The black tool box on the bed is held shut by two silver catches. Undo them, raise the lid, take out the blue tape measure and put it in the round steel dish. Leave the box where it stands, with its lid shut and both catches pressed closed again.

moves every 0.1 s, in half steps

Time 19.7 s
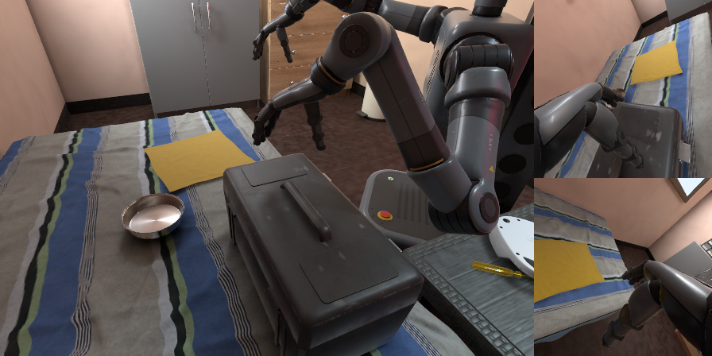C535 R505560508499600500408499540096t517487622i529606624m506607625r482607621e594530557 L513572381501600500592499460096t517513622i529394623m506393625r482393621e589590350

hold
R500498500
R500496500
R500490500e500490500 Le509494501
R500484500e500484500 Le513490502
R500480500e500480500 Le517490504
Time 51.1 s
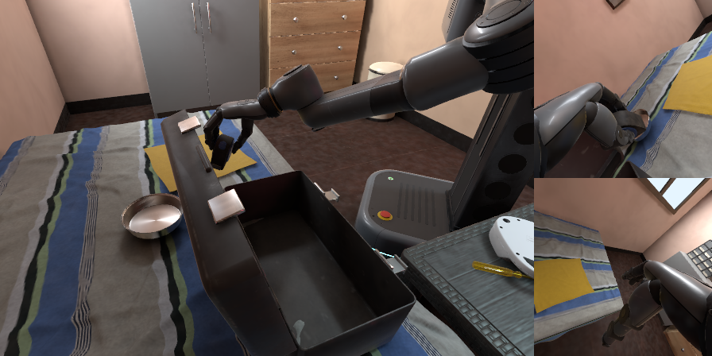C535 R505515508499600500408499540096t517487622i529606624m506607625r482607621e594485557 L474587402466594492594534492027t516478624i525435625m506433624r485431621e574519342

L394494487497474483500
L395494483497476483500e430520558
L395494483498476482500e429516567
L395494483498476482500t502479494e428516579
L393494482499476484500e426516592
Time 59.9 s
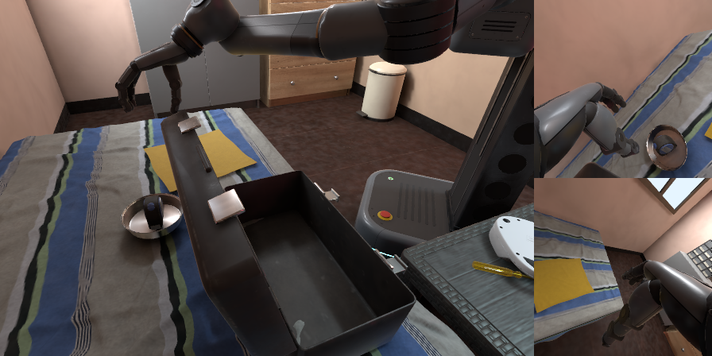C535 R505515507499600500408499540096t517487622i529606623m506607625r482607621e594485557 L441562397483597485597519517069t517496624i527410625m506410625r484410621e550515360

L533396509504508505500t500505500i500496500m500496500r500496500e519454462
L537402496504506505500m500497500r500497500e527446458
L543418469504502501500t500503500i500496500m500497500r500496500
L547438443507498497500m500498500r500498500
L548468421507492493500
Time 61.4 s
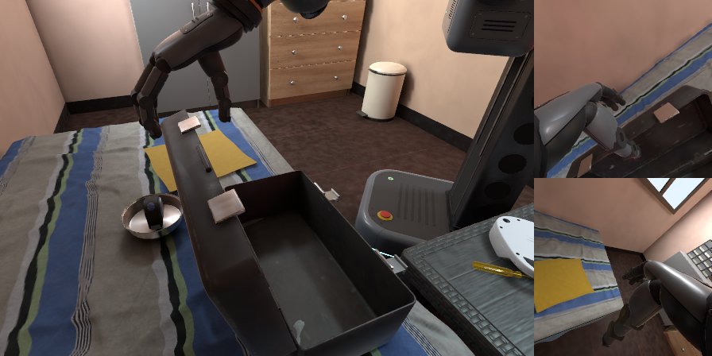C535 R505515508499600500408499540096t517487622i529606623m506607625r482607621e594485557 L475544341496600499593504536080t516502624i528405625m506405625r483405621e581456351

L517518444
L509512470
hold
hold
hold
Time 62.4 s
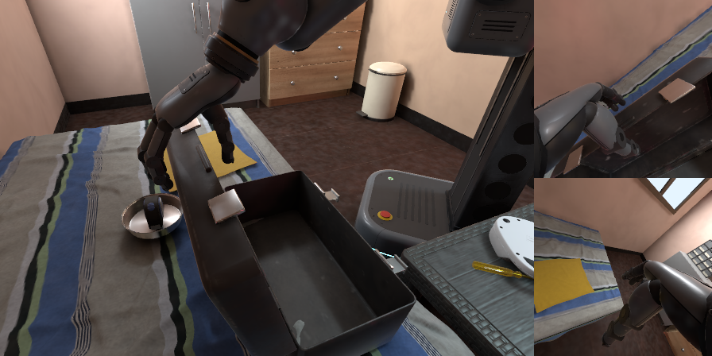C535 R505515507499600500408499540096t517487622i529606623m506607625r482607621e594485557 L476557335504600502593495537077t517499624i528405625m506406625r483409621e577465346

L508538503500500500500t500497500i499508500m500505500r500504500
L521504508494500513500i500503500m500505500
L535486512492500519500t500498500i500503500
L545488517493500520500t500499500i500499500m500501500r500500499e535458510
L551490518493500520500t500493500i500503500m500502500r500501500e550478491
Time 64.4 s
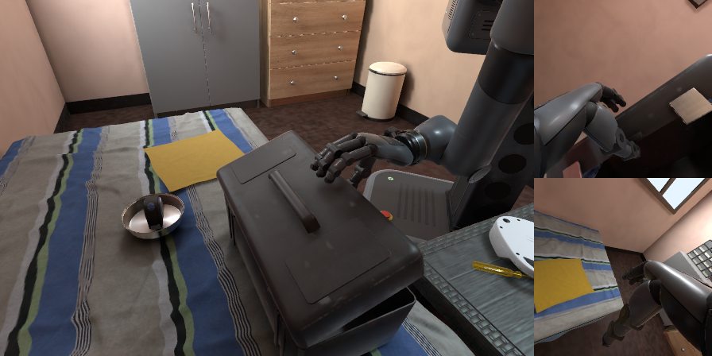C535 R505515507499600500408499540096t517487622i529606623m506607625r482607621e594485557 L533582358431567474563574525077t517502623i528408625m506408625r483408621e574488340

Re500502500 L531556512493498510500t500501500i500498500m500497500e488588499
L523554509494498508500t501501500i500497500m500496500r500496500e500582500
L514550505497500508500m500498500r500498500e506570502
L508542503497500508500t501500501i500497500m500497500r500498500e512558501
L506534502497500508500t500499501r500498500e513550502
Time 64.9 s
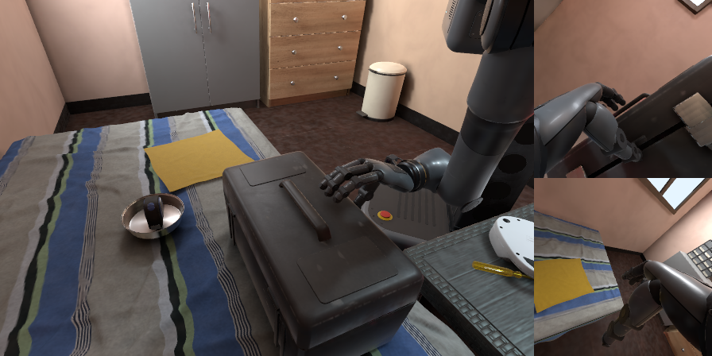C535 R505515507499600500408499540096t517487622i529606623m506607625r482607621e594485557 L538595360425560471556580522087t517508623i528404625m506404625r483404621e574509340

L506524502498498506500t500502501i501495500m500495500r500495500e510538502
L506514502498498503500t500499501i500497500m500497500r500497500e510522500
L520502507500500497500t500502500i500496500m500496500r500496500e517506493
L541492514504500491500e525490486
L567496515507500483500m500498500e541488480
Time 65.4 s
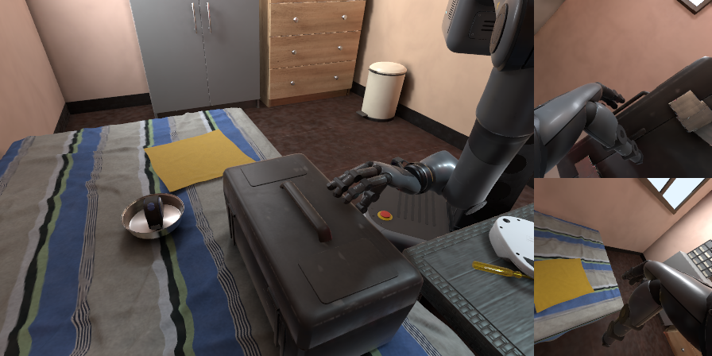C535 R505515508499600500408499540096t517487622i529606623m506607625r482607621e594485557 L544597362427562471557578523093t517508623i529398625m506399625r483399621e578513339

L584506512507502480500e549492478
L593518507507502480500e554504482
L593526504508500481500e558510484
L591534495509498480500e562508485
L588540486510496478500e565504487
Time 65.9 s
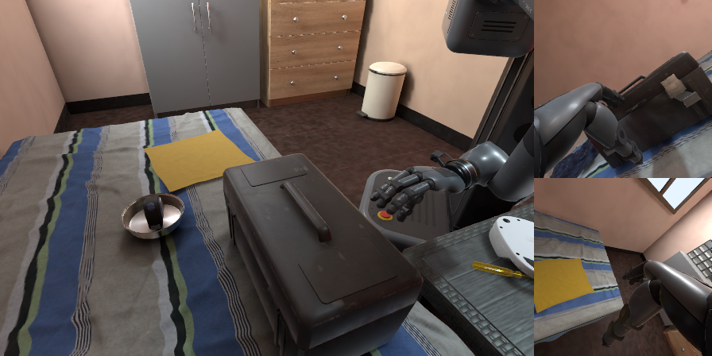C535 R505515508499600500408499540096t517487622i529606623m506607625r482607621e594485557 L569603363440577476571564529094t517508623i529398625m506398625r483399621e593514334

L582548474510494478500e564500489
L576552468510492475500e563494490
L563546469509492477500e546492493
L550536474507492483500e524498497
L530522485505494489500
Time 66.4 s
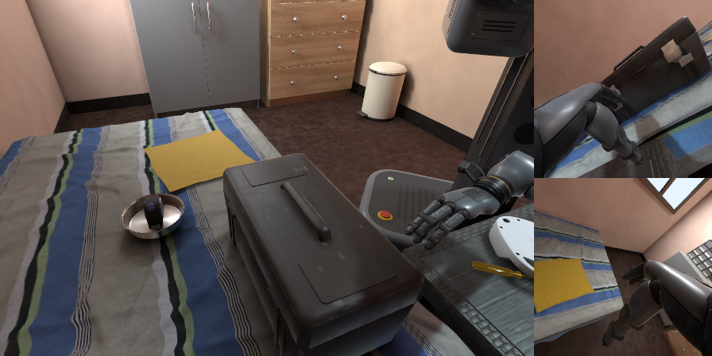C535 R505515507499600500408499540096t517487622i529606623m506607625r482607621e594485557 L586614356456587479578549539094t517508623i529398625m506398625r483399621e607513332

L512508494
hold
hold
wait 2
Lt511493502i500496498m500498500
Lt540470499i502486494m500487499r499494499
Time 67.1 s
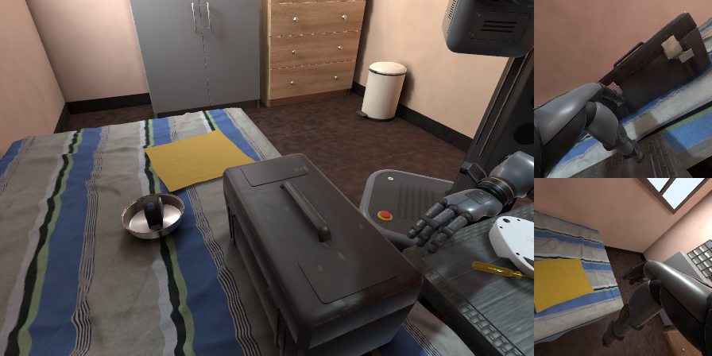C535 R505515508499600500408499540096t517487622i529606623m506607625r482607621e594485557 L588615356458588479579547540092t524505625i529396624m506397625r483398621e607513332

Lt557441484i503470483m500468491r499486496
Lt545420464i504466476m500457481r497469486
Lt505418453i503477481m500470484r497469482
Lt484445466m500485489r498480487
Lt481474485i501495494m500493493r499490492
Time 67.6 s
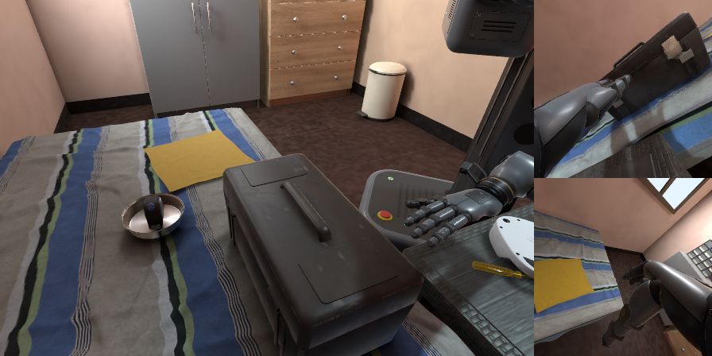C535 R505515508499600500408499540096t517487622i529606623m506607625r482607621e594485557 L588615356458588479579547540033t571406579i533361600m506353607r479363604e607513332

Lt488492497m500494494r499493493
L500502500t493496498
L501520498502500497500i500499499r500497496
L503546495503500492500
L505570493506500487500
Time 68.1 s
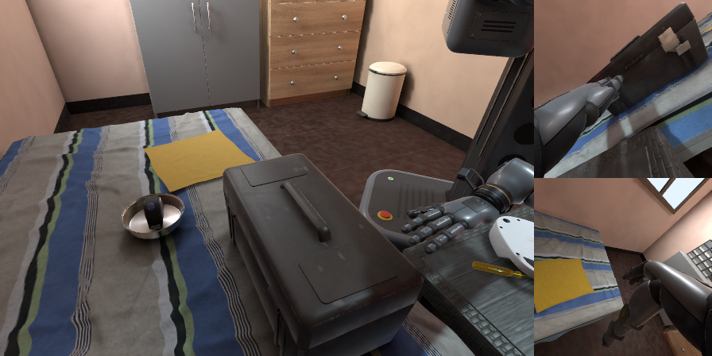C535 R505515508499600500408499540096t517487622i529606623m506607625r482607621e594485557 L588620355460590480580544540028t558397574i533357596m506347601r478356597e607516332

L506586492509500484500
L492574487506500487500
L474546484504500491500
L469516485501500496500
L476494488
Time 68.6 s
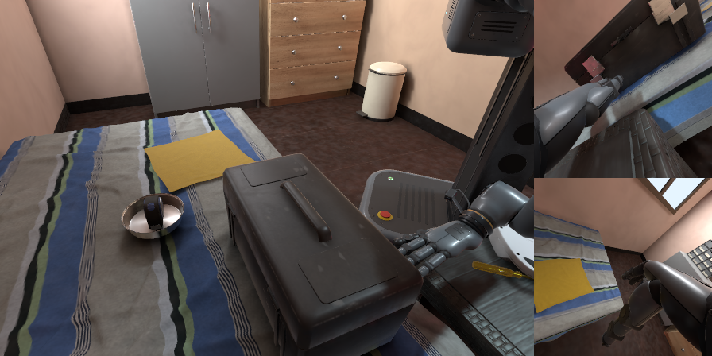C535 R505515507499600500408499540096t517487622i529606623m506607625r482607621e594485557 L585636352469594485584535542028t558397574i533357596m506347601r478356597e607522334

L486478495498500503500
L494468498497500508500
L497462498495500511500
L493460495495500511500e491482496
L486460495495500511500
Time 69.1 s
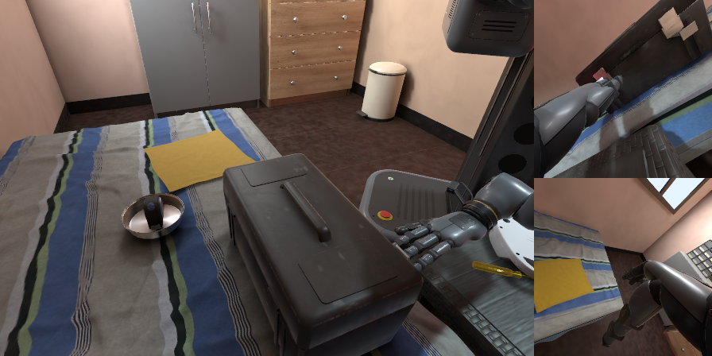C535 R505514507499600500408499540096t517487622i529606623m506607625r482607621e594485557 L582626350462591481581542541028t558397574i533357596m506348602r478356597e606517333

L483462493496500509500
L480466491495500507500m500498498
L475472490495500507500
L475482490
L479490492499500504500
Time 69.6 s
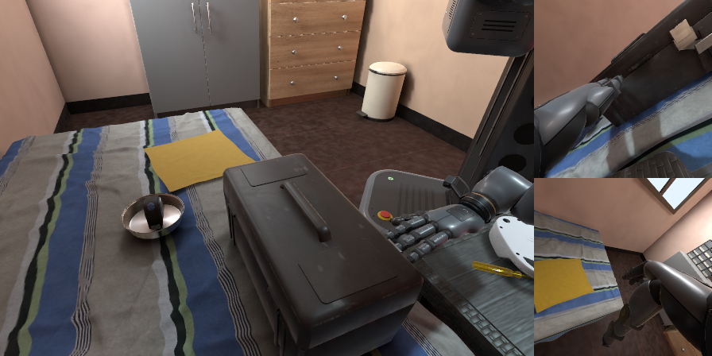C535 R505515508499600500408499540096t517487622i529606623m506607625r482607621e594485557 L576619348457588478578548539029t558397574i533357596m506346600r478356597e602512332

L485494494m500501500
L494498498
L509502511500502500500m500499499
L527508531500504497500m500500501
L537514555501504496500m500499500
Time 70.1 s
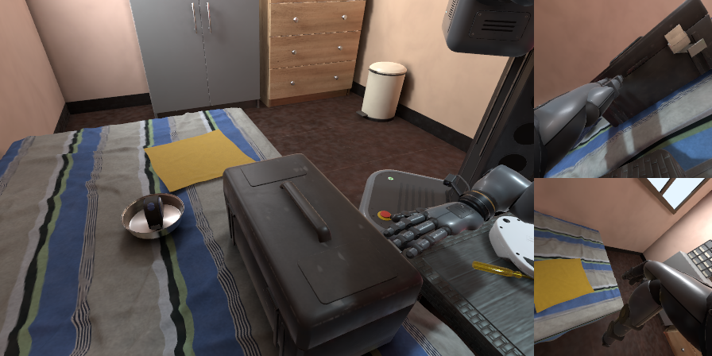C535 R505515507499600500408499540096t517487622i529606623m506607625r482607621e594485557 L577619350457588479579548538028t558397574i533357596m506347601r478356597e603513332

L530520575502506494500
L512528584503510492500m500500499
L494532589503512492500m500499499e501548516
L484532589504512491500m500500499e495548518
L481530589504512491500e495548521
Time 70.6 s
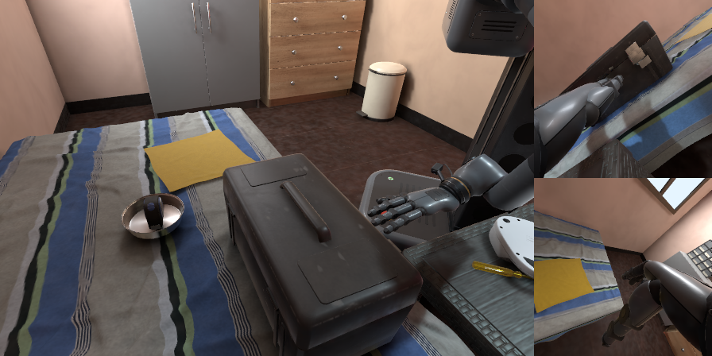C535 R505515508499600500408499540096t517487622i529606623m506607625r482607621e594485557 L579628375461591485585541531028t558397574i533357596m506347601r478356597e606526336

L481530589504512491500m500501501e496550524
L481532589503512492500e495552528
L479530583503510492500
L473524574503510492500
L463516552502508494500
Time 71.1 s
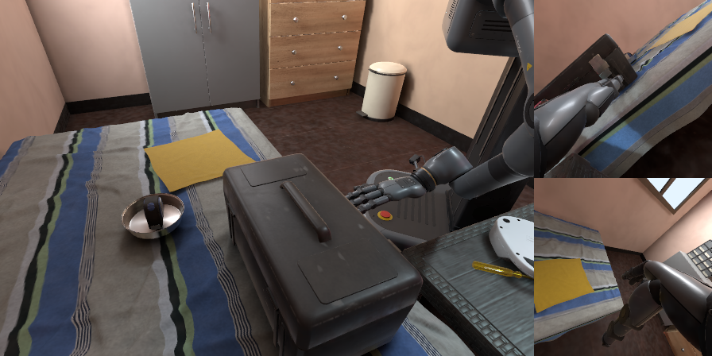C535 R505515508499600500408499540096t517487622i529606623m506607625r482607621e594485557 L572636397466594491591535523028t558397574i533357596m506347602r478356597e605539343

L456506528501506498500
L463496511
L474488499500500503500
L486478495498500506500
L495468497499500509500
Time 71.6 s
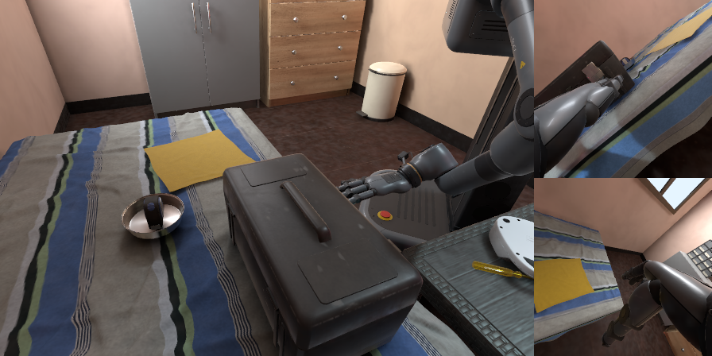C535 R505515508499600500408499540096t517487622i529606623m506607625r482607621e594485557 L565633399464593491590537522028t558397574i533357596m506348602r478356597e602539343

L497462498498500510500
L494460498498500510500m500499499e491486491
L488460496498500510500
L483460493498500510500m500499498
L479466492499500509500m500498498
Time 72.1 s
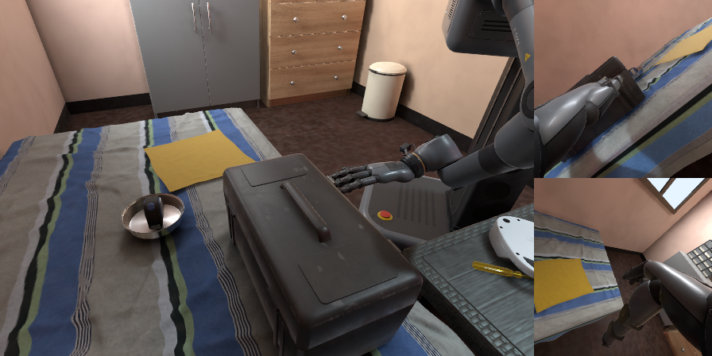C535 R505515508499600500408499540096t517487622i529606623m506607625r482607621e594485557 L562623398456589489587545521028t558397574i533357596m506348602r478356597e600535341

L475474490499500509500m500499498
L475482490
L477488491m500498498
L485494494m500499499
L492498497499500502500m500500499
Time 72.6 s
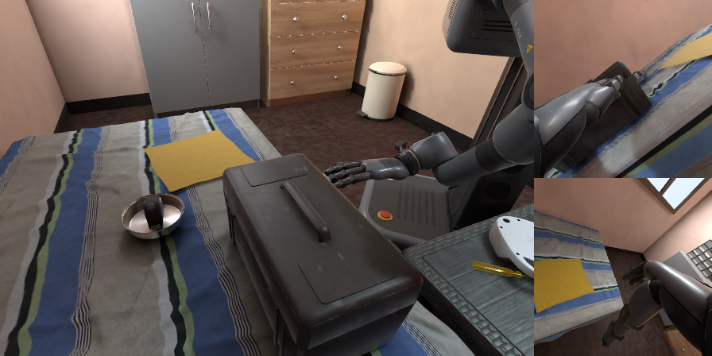C535 R505515508499600500408499540096t517487622i529606623m506607625r482607621e594485557 L556619396453588489585548521028t558397574i533357596m506348603r478356597e598531339

L496498499m500500499
Lm500498497
Lm500498498
hold
L500500500
L514496505m500497497
L531492512m500496496
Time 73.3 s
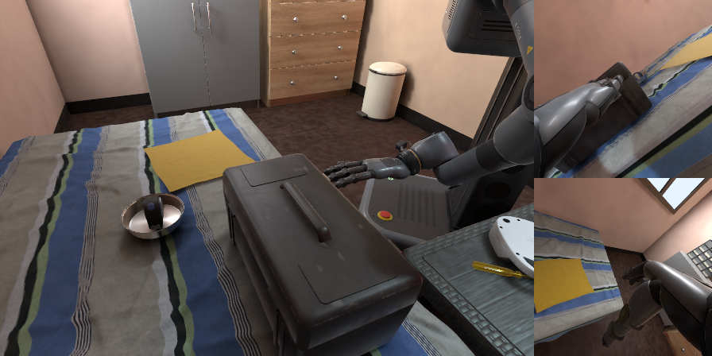C535 R505515507499600500408499540096t517487622i529606623m506607625r482607621e594485557 L558618396453587489585549520028t558397574i533357596m506348603r478356597e599532339

L549482510499500504500m500496496
L559474502496498512500m500498498
L553468491496496519500m500501501
L537466479496494524500
L524470476494496523500e533498499
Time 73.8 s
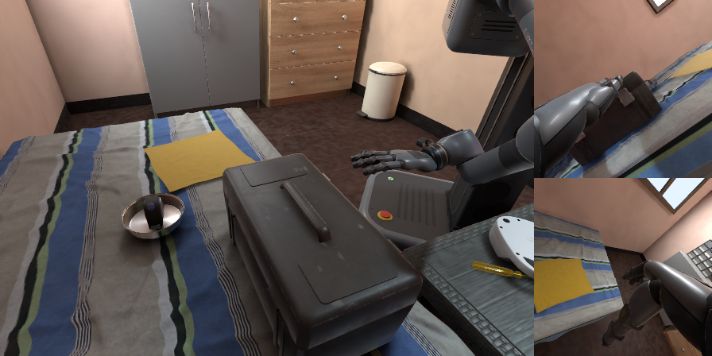C535 R505515508499600500408499540096t517487622i529606623m506607625r482607621e594485557 L569610394441579484576561521028t558397574i533357596m506347601r478356597e606533339

L518476478495496518500e538496498
L510484485496498512500e528498498
hold
hold
hold
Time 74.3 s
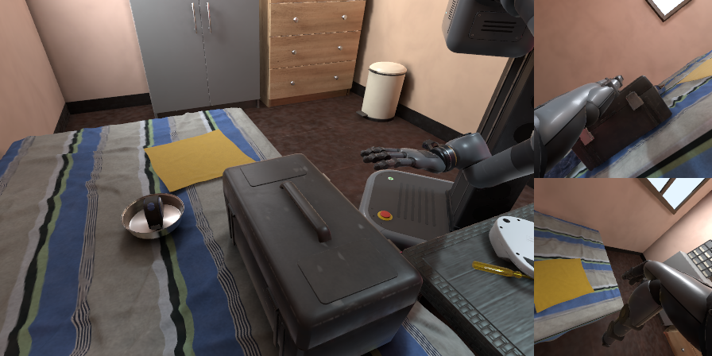C535 R505515507499600500408499540096t517487622i529606623m506607625r482607621e594485557 L571607392435574482571567520028t558397574i533357596m506347601r478356597e611532339

hold
hold
hold
hold
hold
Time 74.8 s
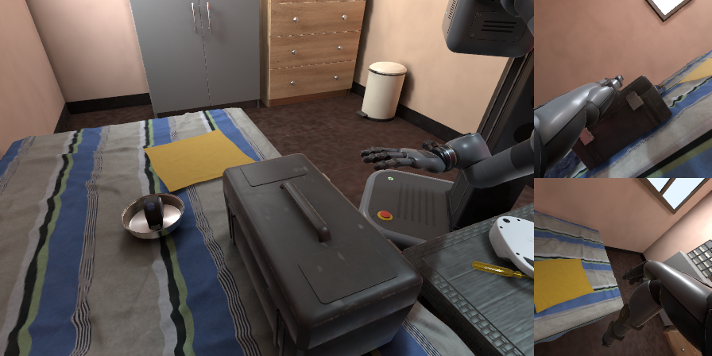C535 R505515507499600500408499540096t517487622i529606623m506607625r482607621e594485557 L571607392435574482571567520028t558397574i533357596m506347601r478356597e611532339

done
